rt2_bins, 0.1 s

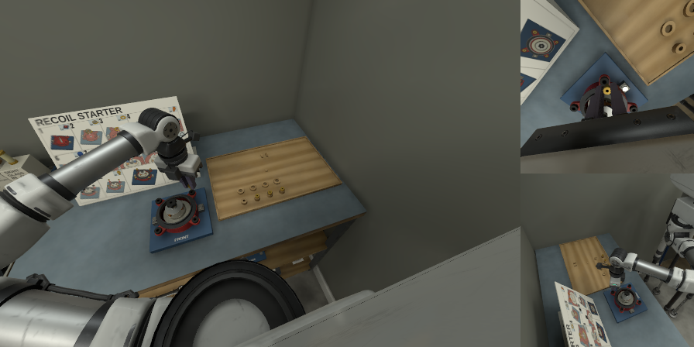R 650 75 104, 1 -1 -100, -50 -87 0, 13. Base. Camera 243 -25 574, 61 -21 -76, -32 -95 0

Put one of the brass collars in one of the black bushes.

0 128 129 125 128 128 128 255 128 128 128
